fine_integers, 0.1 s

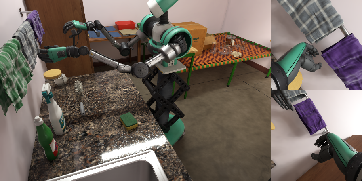R 673 -158 465, 83 -10 -55, 54 39 75, 32, tips 15 23 124, 21 70 125, 4 70 125, -12 71 122, -28 73 109. L 803 124 480, 71 -70 0, -70 -71 0, 32, tips 15 -24 124, 21 -70 125, 4 -70 126, -12 -71 122, -27 -73 109. Base. Camera 602 1133 826, -25 -78 -57, -95 31 -1
67307,-15838,46492,12644,18066,5642,3203,1518,2333,12422,2096,7027,12547,408,7045,12519,-1242,7087,12172,-2760,7297,10946,80298,12354,48018,17648,-7222,17651,3152,1478,-2366,12435,2093,-7029,12541,419,-7007,12559,-1236,-7084,12165,-2733,-7309,10919,0,0,0

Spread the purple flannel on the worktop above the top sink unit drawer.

67532,-15137,46391,13824,18242,7107,3170,1523,2347,12434,2093,6982,12551,410,7051,12516,-1245,7082,12175,-2752,7282,10945,80257,12344,47947,17654,-7220,17644,3175,1487,-2321,12468,2091,-7049,12544,422,-7026,12565,-1239,-7166,12168,-2729,-7376,10919,-17,18,0
